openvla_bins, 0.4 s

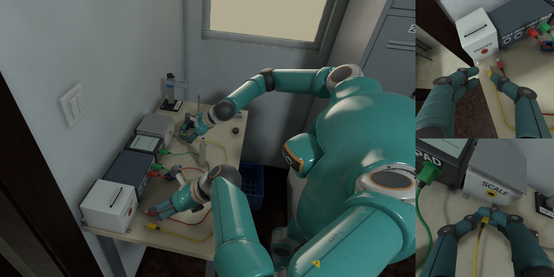R -99 -18 1078, -67 34 66, -3 -90 43, 0, tips 0 -12 145, 12 -4 142, -12 12 147. L -124 187 725, -69 40 60, 53 -28 80, 20, tips 0 19 146, 12 -18 147, -12 -18 147. Base. Camera 745, 4 -76 -65

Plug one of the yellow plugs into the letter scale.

119 125 131 122 116 123 0 128 128 128 128 128 128 128 128 128 128 128 128 128 128 128 41 128 128 128 128 128 128 128 128 128 128 128 128
